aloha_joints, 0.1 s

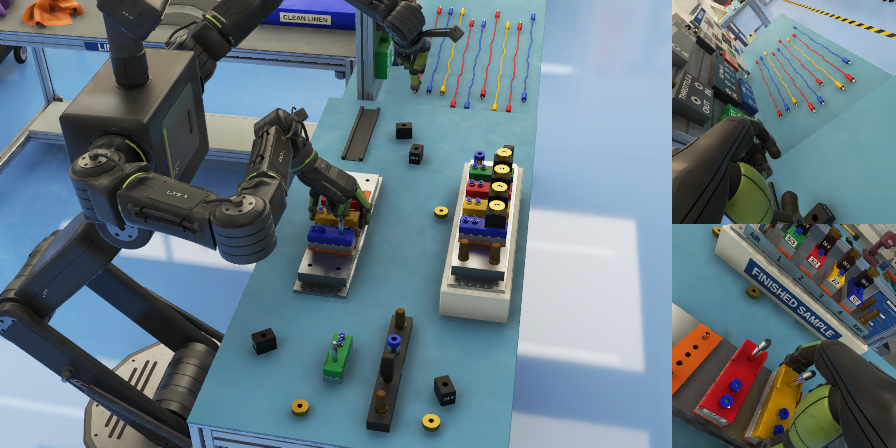R joints 97 26 -91 125 60 -93 99, 411 -31 60, 0 1 -100, 100 0 0, 79, tips 15 -1 125, 24 93 126, 6 93 125, -10 42 56, -22 42 51. L joints 130 42 -133 90 87 -99 122, 508 389 131, 0 3 -100, -3 -100 -3, 24, tips 17 -20 106, 16 -74 107, 7 -44 74, -10 -40 66, -21 -39 60. Torso joints 332. Base. Camera 722 -1368 1122, -18 77 -62, 98 21 -3
[2.269, 0.735, -2.330, 1.563, 1.512, -1.723, 2.135, 0.25, 0.017, -0.020, 0.106, 0.016, -0.074, 0.107, 0.007, -0.044, 0.074, -0.010, -0.040, 0.066, -0.021, -0.039, 0.060, 1.691, 0.455, -1.591, 2.187, 1.041, -1.631, 1.726, 0.82, 0.015, -0.001, 0.125, 0.024, 0.093, 0.126, 0.006, 0.093, 0.125, -0.010, 0.042, 0.056, -0.022, 0.042, 0.051, 0.332, 0.000, 0.000, 0.000]

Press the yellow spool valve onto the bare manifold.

[2.267, 0.733, -2.330, 1.560, 1.512, -1.722, 2.133, 0.25, 0.017, -0.020, 0.106, 0.016, -0.074, 0.107, 0.007, -0.044, 0.074, -0.010, -0.040, 0.066, -0.021, -0.039, 0.059, 1.680, 0.455, -1.601, 2.188, 1.026, -1.628, 1.731, 0.67, 0.016, 0.021, 0.125, 0.024, 0.083, 0.126, 0.005, 0.082, 0.124, -0.010, 0.042, 0.056, -0.021, 0.042, 0.051, 0.331, 0.000, 0.000, 0.000]
